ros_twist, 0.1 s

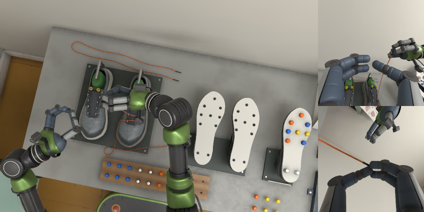R 621 149 410, -11 99 -6, -61 -2 79, 0, tips 0 -5 129, 12 6 131, -12 4 130. L 569 240 380, 96 -29 2, -29 -92 27, 5, tips 0 11 129, 12 -10 131, -12 -11 130. Base. Camera 489 -66 1452, 13 4 -99, 19 -98 -1

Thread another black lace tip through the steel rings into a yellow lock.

right_twist: {linear: {x: 0.004, y: 0.039, z: 0.157}, angular: {x: -0.07, y: 0.05, z: 0.27}}
right_gripper: {position: 0.000}
right_thumb: {thumb_x: 0.000, thumb_y: 0.000, thumb_z: 0.000}
right_index: {index_x: 0.000, index_y: 0.000, index_z: 0.000}
right_middle: {middle_x: 0.000, middle_y: 0.000, middle_z: 0.000}
left_twist: {linear: {x: -0.031, y: -0.022, z: 0.135}, angular: {x: -1.03, y: 0.55, z: -0.78}}
left_gripper: {position: 0.005}
left_thumb: {thumb_x: 0.000, thumb_y: 0.000, thumb_z: 0.000}
left_index: {index_x: 0.000, index_y: 0.000, index_z: 0.000}
left_middle: {middle_x: 0.000, middle_y: 0.000, middle_z: 0.000}
cmd_vel: {linear: {x: 0.000, y: 0.000}, angular: {z: 0.00}}
